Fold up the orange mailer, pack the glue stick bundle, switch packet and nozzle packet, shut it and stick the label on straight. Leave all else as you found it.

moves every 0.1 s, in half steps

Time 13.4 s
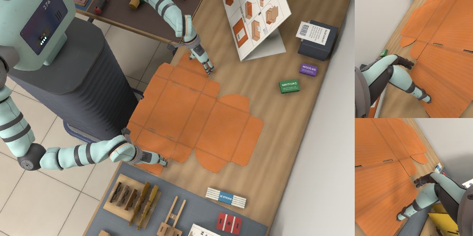C570 R451797314492600501598508482081t513490603i518589604m504586606e358751309 L497797413493600505424491564081t513510603i518412605m503413606e438752485

R498480501m500504499 L498478501
hold
hold
hold
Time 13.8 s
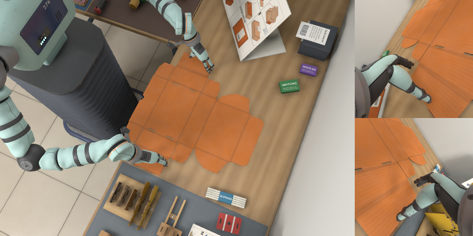C570 R451794314491600502598509483081t513489603i518589604m504589605e358751309 L497794414493600506424491564081t513510603i518412605m503411606e439752486

R492494515501496493500t500505501i500495501m500494500 L494498492499508498500
R483494535502490486500t500511501i500489501m500488500 L487498482499516498500
R473494550502486477500t500511501i500488501m500488500 L482498471497524499500
R469492561502484472500t500513500i500488500m500488500 L478498464496530500500
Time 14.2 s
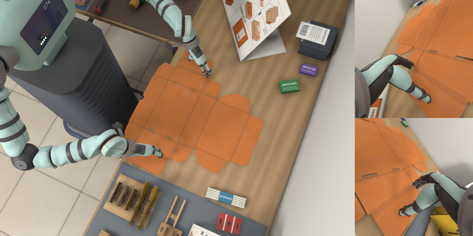C570 R447794322504600503599496490066t513500605i518578605m504578605e351753310 L494795409495600505434493574081t513510603i518412605m503411606e439751485

R467492566503482470500t500512500i500489500m500488500 L477498462497534499500
R466494569503480470500t500512500i500489500m500488500 L478498459497534499500
R466494567503480470500t500512500i500489500m500488500 L478500459497534499500
R466494567506482471500t500511499i500494499m500497499 L479500461496534500500
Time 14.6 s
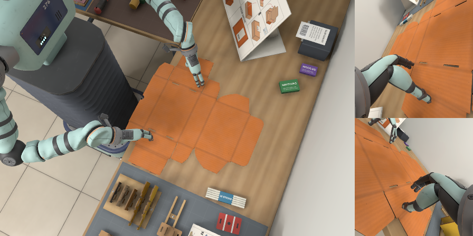C570 R441792337526596507596474504039t513513605i518565605m504564605e337757315 L490795400497600505455494589081t513510603i518412605m503411606e442750481

R468494568505482469500t499500500i500499500m500499500 L478498462496534502500
R466496569505480469500t500502500i500498500m500498500 L478498462497534499500
R466496567503480470500t501511498i500491499m500495499 L477498462497534499500
R468494568503482470500t500501500i500498500m500499500 L477498460497534499500
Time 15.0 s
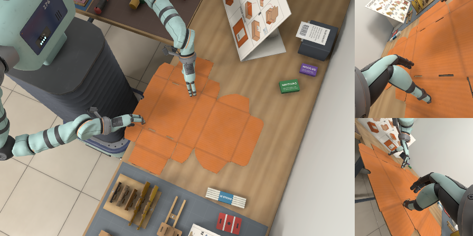C570 R435791352546588514587453516028t513520604i518559605m504562604e326758320 L485795391498600503480496598081t513510603i518412605m503411606e445749476

R468496568505482469500t501507499i500495499m500497500 L478498459497534499500
R467496566505480469500t500495501i500503501m500500501 L477500462496534500500
R470500563503482470500 L477498462496534500500
R474508557504482471500 L479498461497534499500
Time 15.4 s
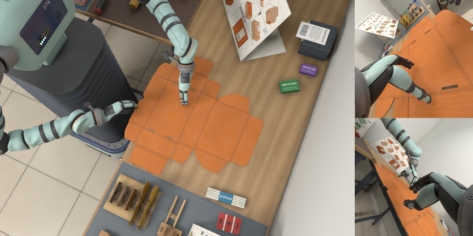C570 R429791367562575524570434525030t513518604i518561606m504561605e319758324 L480796382499600501506499600081t513510603i518412605m503411606e448747468

R482528542507484472500i500501500 L478500459497534499500
R489548523510488475500 L479500461497534499500
R494556512510492480500 L480504467497530499500
R498550505507494483500 L483510473498524501500
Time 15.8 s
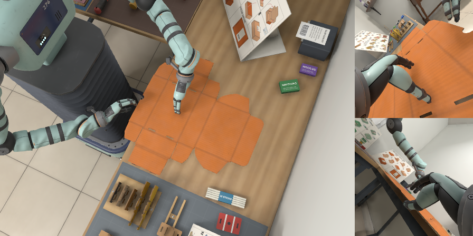C570 R427800372571563533557422526032t513517605i518561605m504561605e322760325 L477797374500600500528500596081t513510603i518412605m503411606e449746459

R499528503504496489500 L490520483498514501500
L495526494500506500500
L498516501
L497508504m500499500
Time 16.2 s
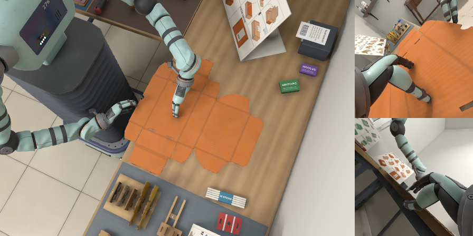C570 R427803372573558535553419525032t513517605i518561605m504561605e325761326 L476800372499600498535502594081t513510603i518412605m503411605e449746454

L499508503502500499500m500499500
hold
L498506501
hold
hold
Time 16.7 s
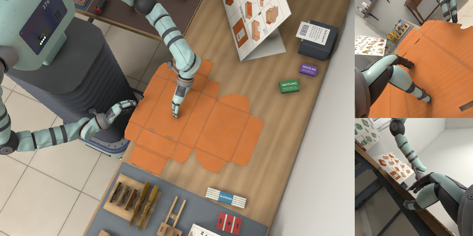C570 R427803372573559535553419525032t513517605i518561605m504561605e325761326 L476801372499600498535502594081t513511603i518412605m503411605e448746454

R518498491 L498508501
R536496483 L498510501m500499501
R536488483
R528476484501504502500
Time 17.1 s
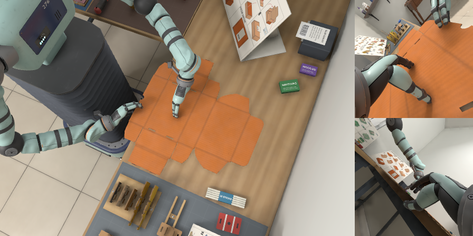C570 R434802369573559535553419525032t513517605i518561605m504561605e330761324 L476801372499600497535503594081t513511603i518412605m504411604e448746454

R519454489499510503500 Lm500498502
R514440493496512506500
R523440493493514514500t498503500 L497510504
R533446491491514522500 Lt500499500
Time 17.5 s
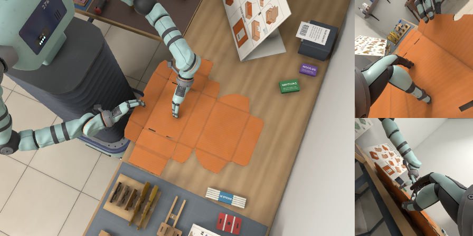C570 R438791367571566526562425522037t514512605i518561605m504561605e327761326 L476800372500600497535503594081t512511603i518412605m503409605e448746454

R541458487490514529500t498506500
R549468486490514531500t498508499 Lm501501501
R551478482490514531500t497510499
R553488481492514530500t497512498 Lm502502501
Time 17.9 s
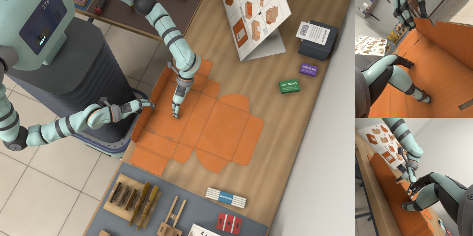C570 R448786363555582514580443520037t514512605i518561605m504561605e334764330 L476801372499600497535503594081t512511603i518412605m502409605e448746454

R553500481492514530500t497512498 Lt500499501
R550510480492514530500t497512498 Lm502503501
R541514485495510527500t497512498
R530512488496508520500 Lt501499500
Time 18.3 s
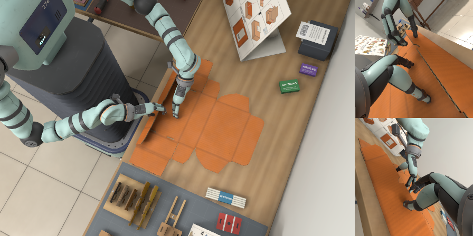C570 R456789359538592507591462514031t513518604i518561605m504561605e347766333 L476801372499600497534503594081t512511603i518412605m503409605e448746454

R517506494 Lm503504501
R506502499497502504500
R502502499498500501500
R502500499 Lt501498500m503505502
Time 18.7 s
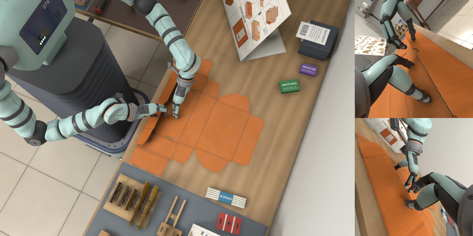C570 R458790358535593505593465513028t512520604i518561605m504561605e350766334 L476801372500600497534503594081t513511603i518412605m503408605e448746454

Rt498504500
Rt498503500 Lt501497500
Rt498502500 Lt501496501m503506502
Rt498501500 Lt501495502
Lt501494502m503507502
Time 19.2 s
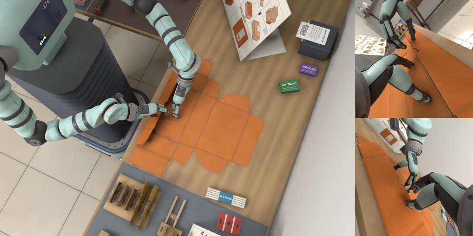C570 R458790358535593505593464513028t512520604i518561605m504561605e351766334 L476801372500600497534503594081t513510603i518412605m503408605e448746454

Rt499500500 Lm503508502
Rt499499500
Lt500495501
R496500502t499497500i500502500m500502500 Lt500496500m503509502
R481492507t499490500i500507500m500507500
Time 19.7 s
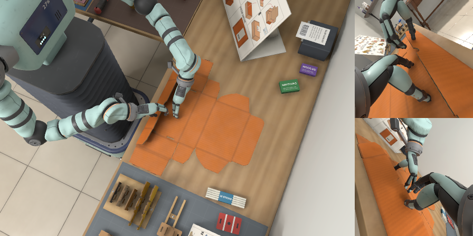C570 R457789359535593505592464513030t512519604i518562605m504562605e350766335 L476801372500600497534503594081t513509603i518412605m503408605e448746454

R460482514t499484500i500511500m500511500
R443482520501500502500t499483500 Lt500497500m503510502
R440484522502502504500t499487499
R456478510508504512500t500495500
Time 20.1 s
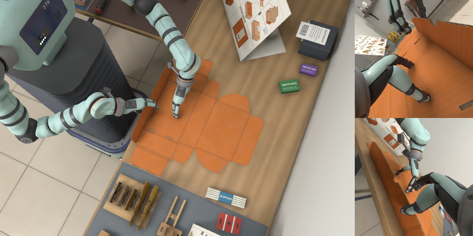C570 R446785363533594506593466511058t511502604i518572605m504572605e341767338 L476801372500600498534502594081t513508603i518412605m503409605e448746454

R476470491512506521500t501502500 Lm502510502
R493466477516508525500t501504501 L494504501503492501500m502510502
R505466469521510525500t501504500 L489494496502482499500m502511502
R511470464525512524500 L486484493500474500500
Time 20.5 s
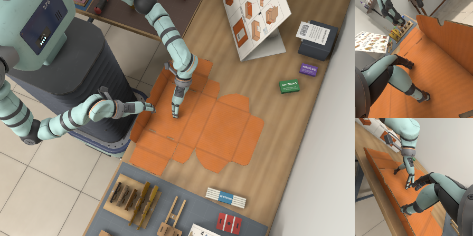C570 R444779357517597518598483501055t512505605i518573605m504573605e346767336 L475800371500600498526502597079t513506603i518412605m505417607e448747456

R512478461526514521500 L484478490497468499500t500503501m501505501
R516486459526516518500 L483480488497464499500t500504501m499495499
R519490460527518516500 L481486487496464500500m498492498
R519492460527518516500 L482492486495464498500
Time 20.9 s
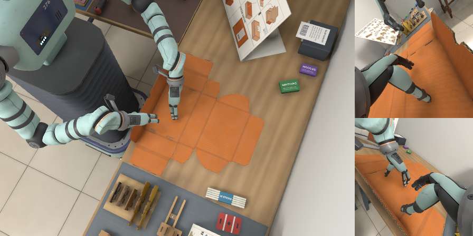C570 R448776349507593537599498487054t512506604i518573605m504573605e353765332 L471797368501600495499505600081t513510603i518412605m504414606e444751460

R520492457527518516500 L482494486495464498500m499495499e464528499
R520492457527518516500 L483494488496464500500e460530495
R518492458527518516500 L483496488496464500500
R518492458527518516500 L482496486495464498500
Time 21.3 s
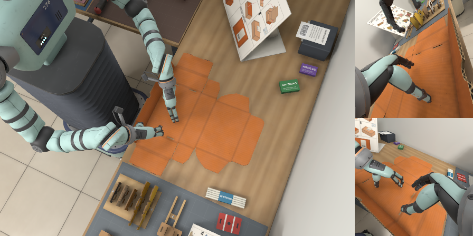C570 R452774340502583556596514475054t512506604i518573605m504573605e360762328 L468796365503600492471508595081t513510603i518412605m504410605e436757459

R518492458527516516500 L482496486496464497500
R519492460527516516500 L481496489497464499500e461518483
R519492460526518517500 L481498489496466500500e472512487
R518494458526518517500 L480502494496472497500e477510493
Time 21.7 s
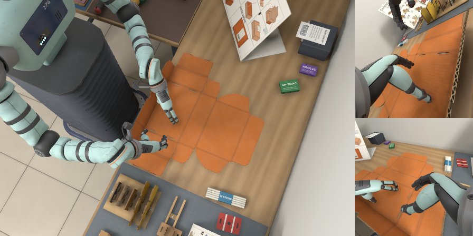C570 R457773331500569572589533468054t512506604i518573605m504573605e366757323 L464796362506599490447511584081t513510603i518412605m504410605e428761456

R518494458527518516500 L474504501497480499500e480510501
R520492462527518514500 L461506512e491506518
R518492463525518515500 L450506521e491506528
R517494461526518517500 L446502526e479510530
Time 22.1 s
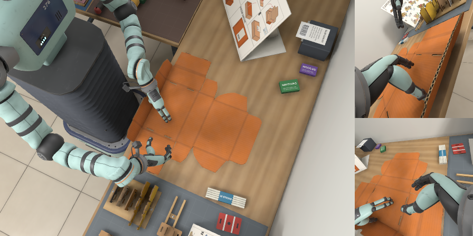C570 R461772322503553585580550466054t512506604i518573605m504573605e372753318 L456798364507599490442512581081t513509604i518412605m504410605e424763459

R517496461527518516500 L444500527t500501500e469514528
R520498462525520515500 L448500525
R523504465521522517500 L455498521
R528518471515526517500 L473498513500502500500
